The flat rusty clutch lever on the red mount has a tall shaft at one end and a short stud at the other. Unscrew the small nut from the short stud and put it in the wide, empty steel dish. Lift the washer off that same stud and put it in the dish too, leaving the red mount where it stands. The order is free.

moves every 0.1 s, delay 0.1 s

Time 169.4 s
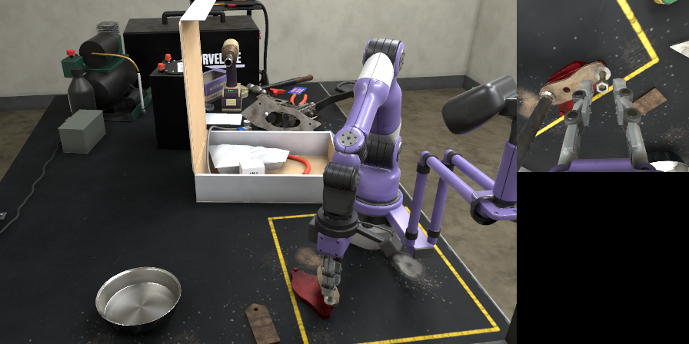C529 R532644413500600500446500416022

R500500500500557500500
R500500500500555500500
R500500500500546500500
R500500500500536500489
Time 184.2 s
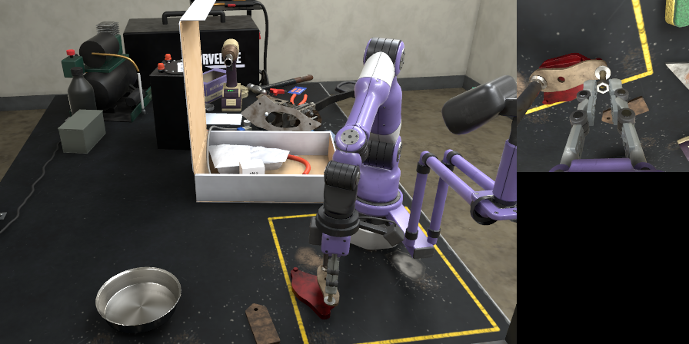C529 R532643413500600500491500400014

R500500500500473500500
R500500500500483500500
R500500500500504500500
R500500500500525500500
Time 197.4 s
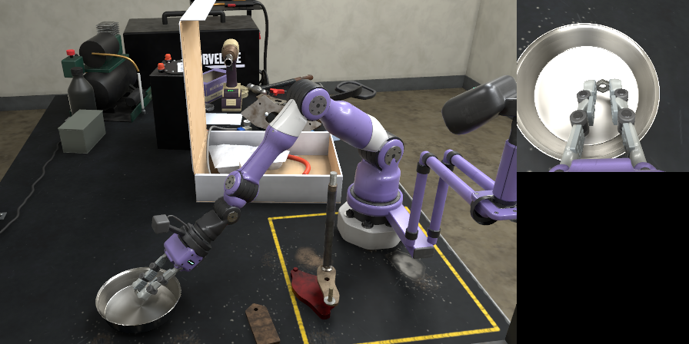C529 R448656422427557463446484582014

hold
hold
hold
hold
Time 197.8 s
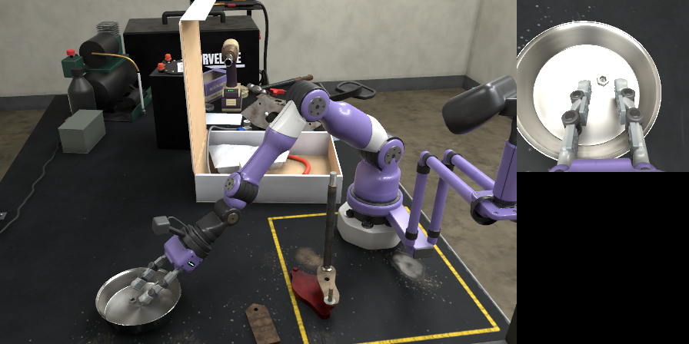C529 R448656422427557463446484582026

R500496500
R501490500
R507483498501497499500
R516477496502494499500
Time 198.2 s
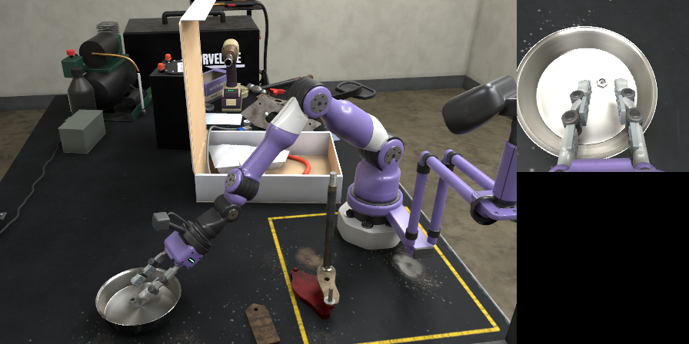C529 R449653422427557463445484582026

R529474493503489500500
R540473490504484501500
R548475490505480502500
R554479490505477502500
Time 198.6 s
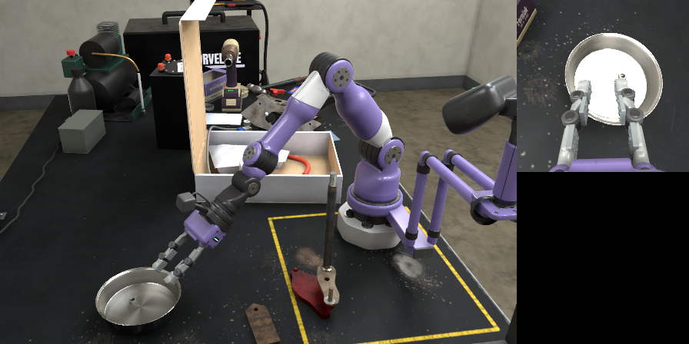C529 R463641419435559453431479569026

R557486490504475501500
R559493488504472498500
R559500486503469494500
R558504485502467491500
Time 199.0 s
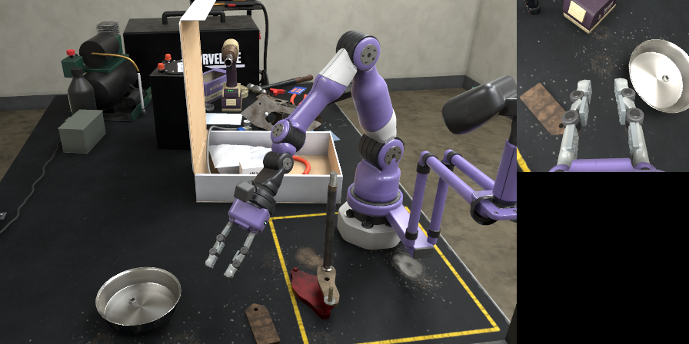C529 R485636415453562437412475541026

R555505488501467489500
R552504491500468489500
R547502495499470490500
R542501500499471491500
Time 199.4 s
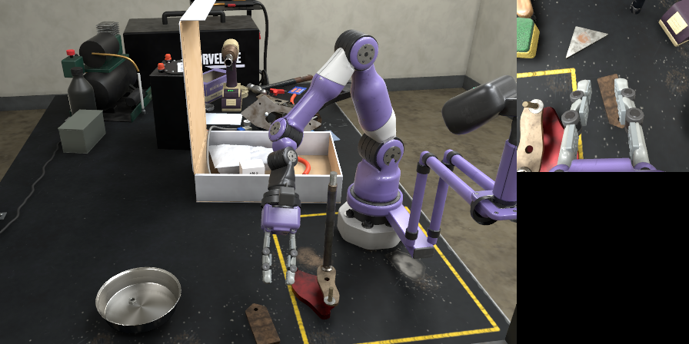C529 R509638410495567426401488495026

R535500504498474493500
R531500505498477494500
R525501506498481496500
R519502506498485497500
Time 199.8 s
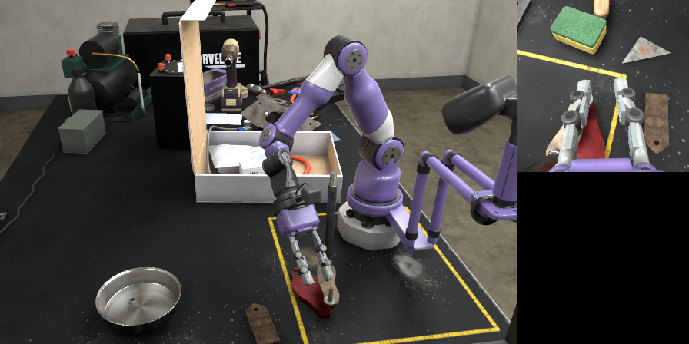C529 R527638412534564431411498455026

R512503505499490497500
R507504503500494498500
hold
R501501500
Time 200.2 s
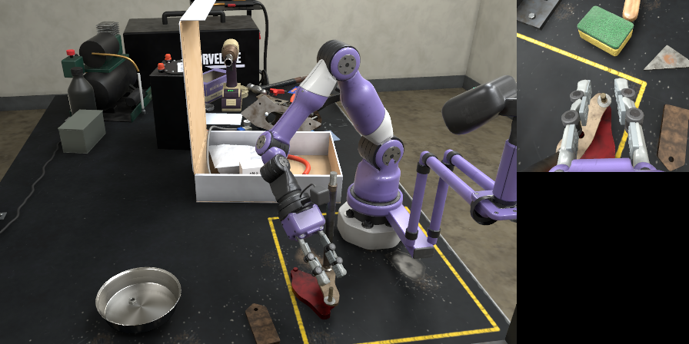C529 R532639414544562435417500444026

hold
hold
R500506500
R499512501
R499517501
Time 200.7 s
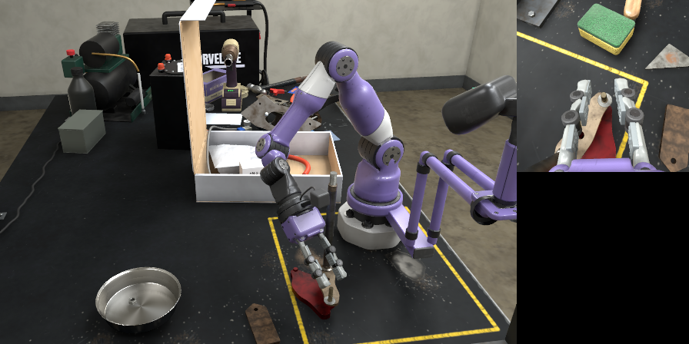C529 R532641414545562435418500443026

R500520500
R500517500
R500512500
R500507500
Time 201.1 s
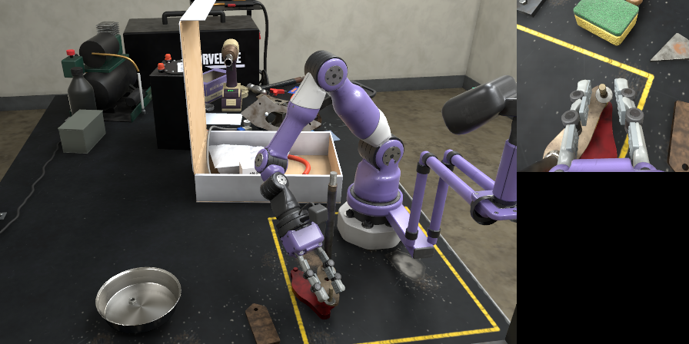C529 R532649414545562435418500443026

R500504500
hold
hold
R500500500500500500491
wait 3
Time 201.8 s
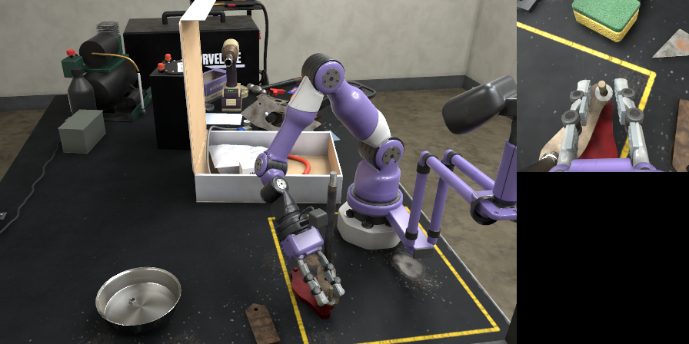C529 R532650414545562435418500443026

hold
hold
hold
R500500500500500500496
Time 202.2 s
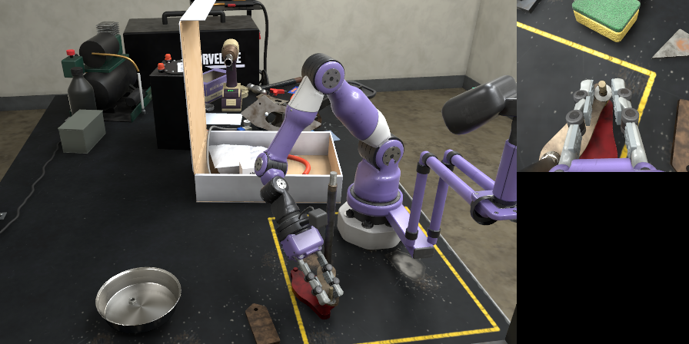C529 R532650414545562435418500443019

hold
hold
R500495500
R500490500
R500485500
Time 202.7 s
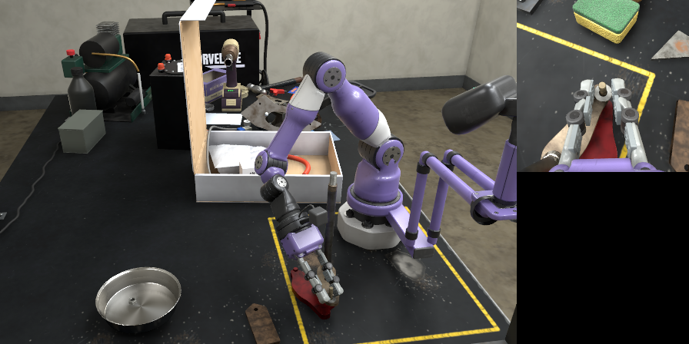C529 R532649414545562435418500443019

R499481500
R496481498500503501500
R490483496500508502500
R476488492501518505500
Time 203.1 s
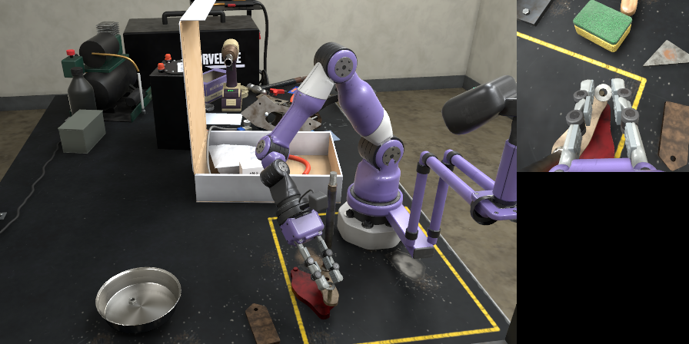C529 R530641413542563434416499446019

R460493489502529508500
R446494493501536510500
R437494499500540513500
R434493505500539514500
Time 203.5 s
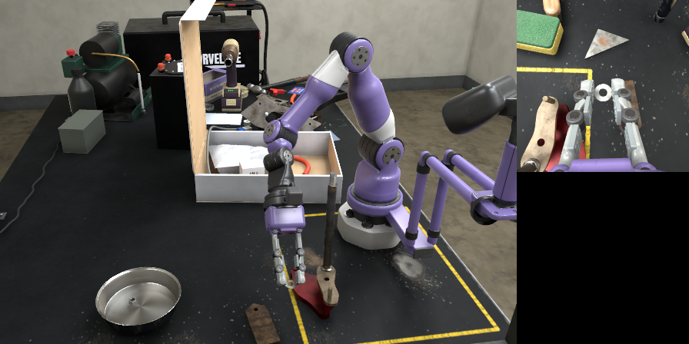C529 R511637410501566425401489489019

R434492509500536513500
R434494510501532510500
R434498509501530506500
R435505507501528501500
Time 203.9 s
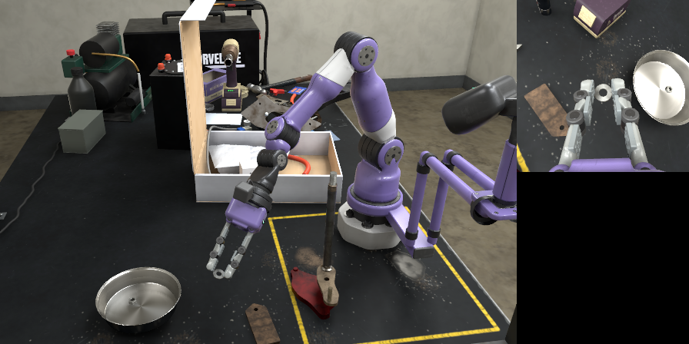C529 R485635413458564435409474533019

R437511504500525498500
R441516505498523496500
R463513504497516497500
R488506502499506499500
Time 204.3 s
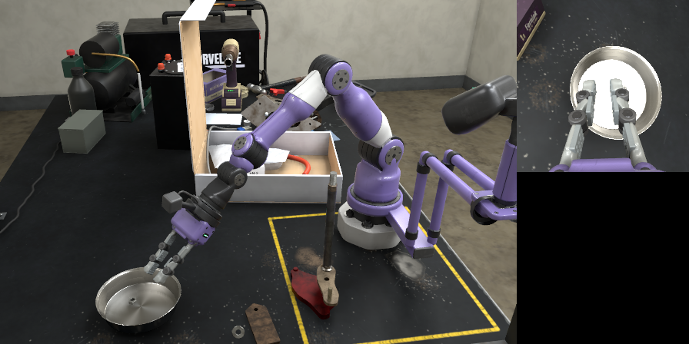C529 R456640415438565456429478567015

hold
hold
R500500500500500500500
hold
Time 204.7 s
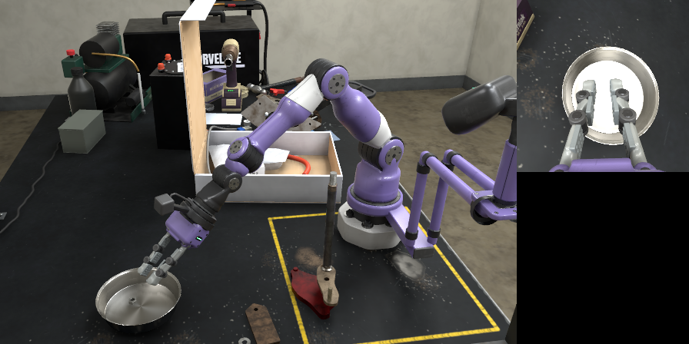C529 R455640415438565457431479569015

R503500499
R508501497500499500500
R517503493501497499500
R526505489501496498511
R536505485500495498500
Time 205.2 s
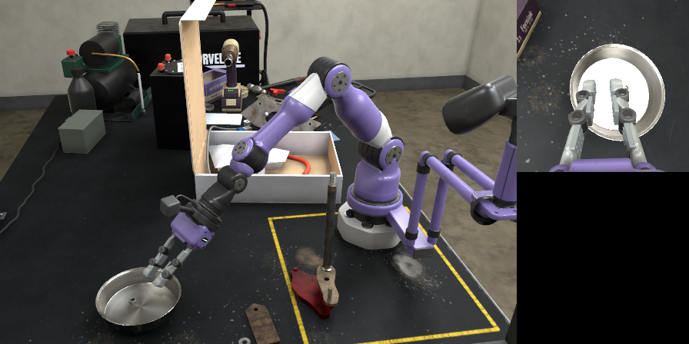C529 R457641414438566457430479568015

R545504482498492498500
R547507481496491496500
R545511482495491494500
R539515485495492492500
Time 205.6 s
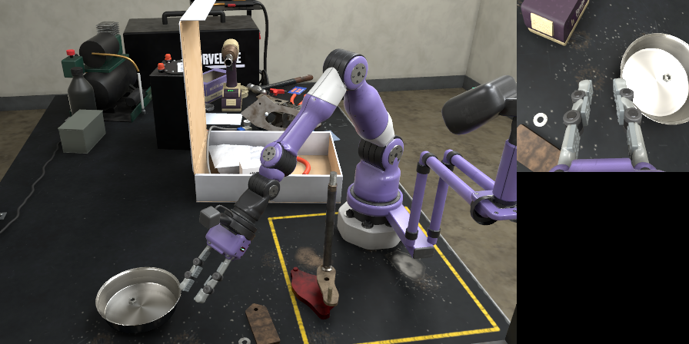C529 R477643406446567449422483560027

R532518488495494491500
R525518491497495492500
R518515493498496494500
R513513496499498496500
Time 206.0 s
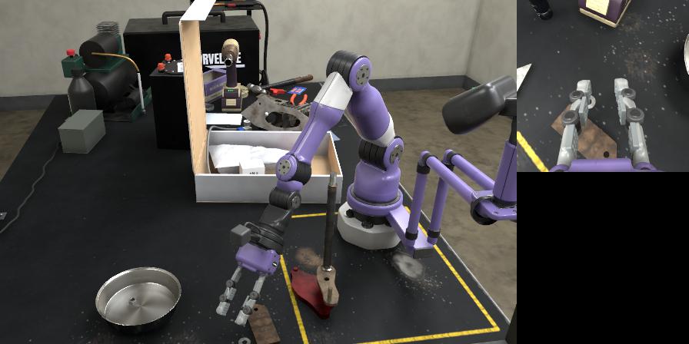C529 R492650401459568440415496553026

R508509498
R504505499500499499500
hold
hold
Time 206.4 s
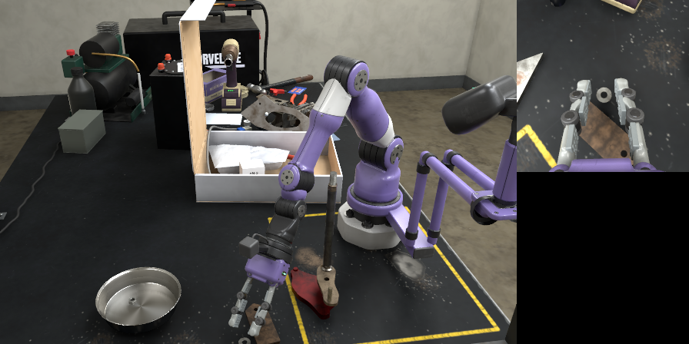C529 R496655400463569438414500551026

R499503500
R499507500
R499511500
R499512501
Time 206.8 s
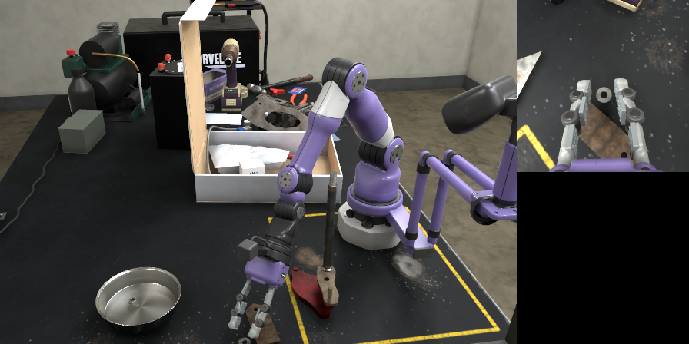C529 R495656400463569438414500551026

R500510501
R500507500
R500504500
R500503500
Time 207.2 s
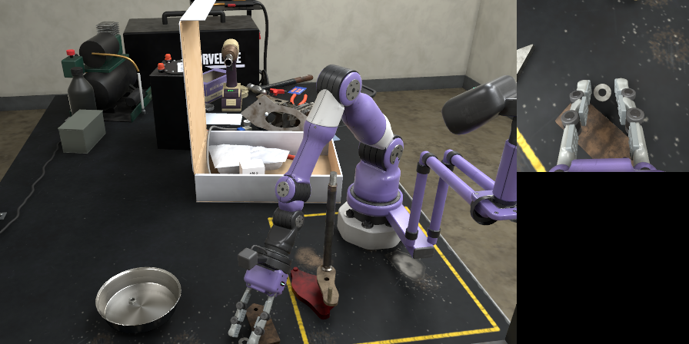C529 R495660400463569438414500551026

hold
hold
R501501500500500500490
hold
hold
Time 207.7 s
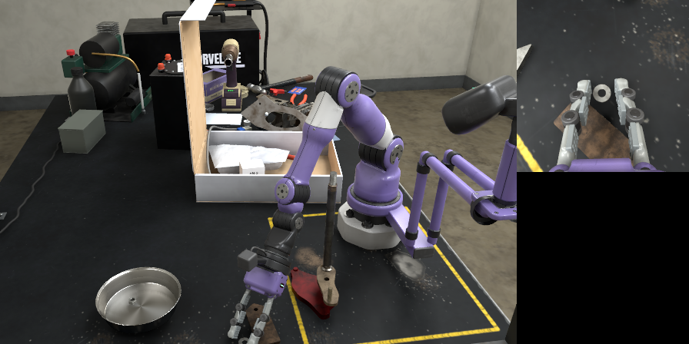C529 R495661400463569438414500551026

hold
hold
hold
R500501500500500499497
hold
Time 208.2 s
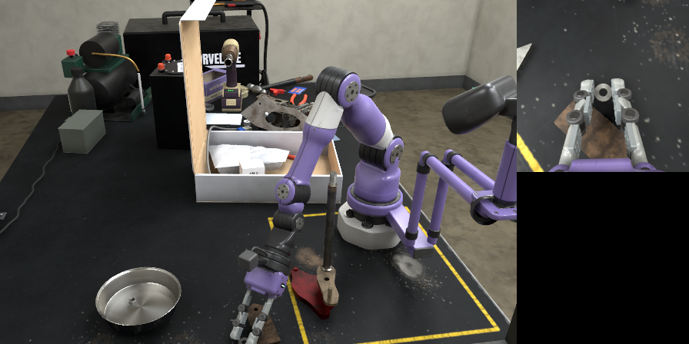C529 R495661400463569438414500551019

hold
R500498500
R500494500
R497488501500501501500
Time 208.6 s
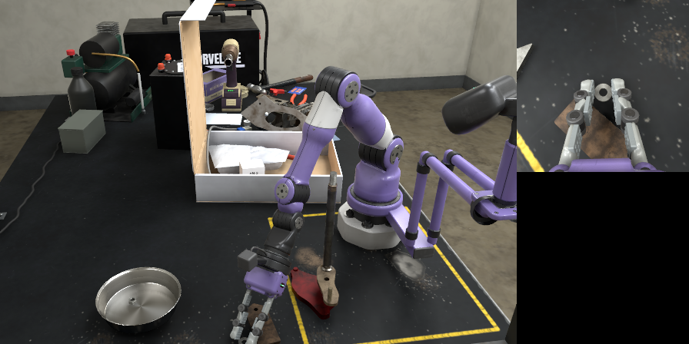C529 R495661400464569438414500551019

R492482501500502503500
R485478502499503505500
R479475504498505507500
R474474507498506508500
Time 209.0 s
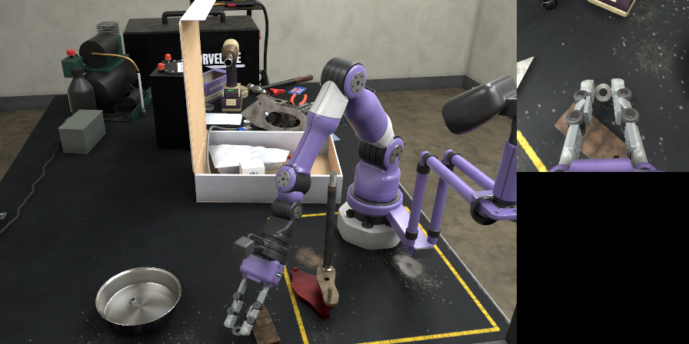C529 R492653400459567438415497553019

R471473508498507508500
R469475509499508508500
R468478511500509507500
R466481512500509505500
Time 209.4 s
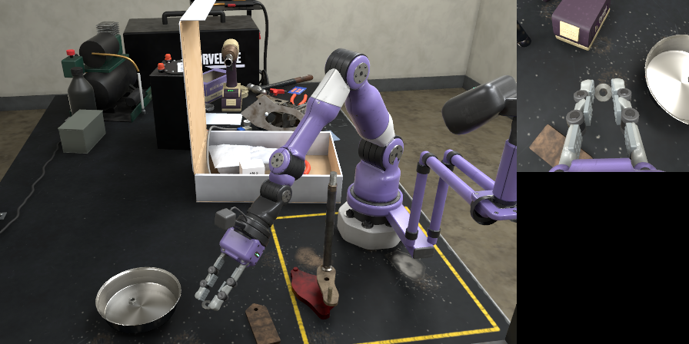C529 R479642404445560442422489562019

R464486512500509503500
R463493513501509501500
R463501514503509499500
R464508513503508498500
